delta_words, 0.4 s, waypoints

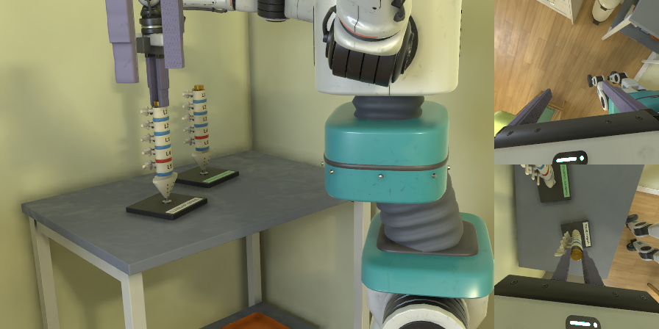R -226 247 1580, 0 100 0, 66 0 -75, 27. L -116 77 774, 0 100 0, 27 0 96, 128. Base. Camera 1287, -1 26 97, 100 4 0

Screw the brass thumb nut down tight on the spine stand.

R right 1 away 1 cw 28 open 13 L right 0 B500500500
